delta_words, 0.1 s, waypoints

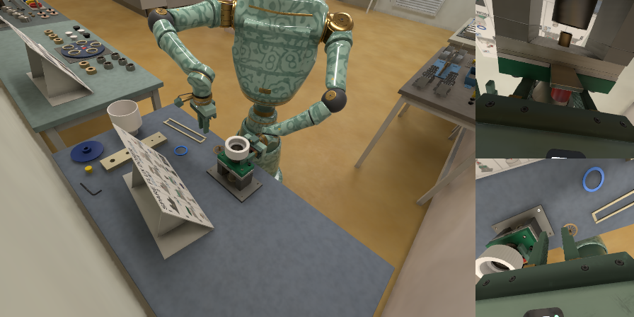R -92 581 705, 0 100 0, -60 0 80, 24. L 44 659 630, -70 0 -71, 71 0 -70, 56. Base. Camera 792, 5 73 69, 100 -7 0

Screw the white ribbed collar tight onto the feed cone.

R left 69 down 46 away 42 ccw 4 close 10 L right 25 up 5 away 24 tipaway 0 B500500500
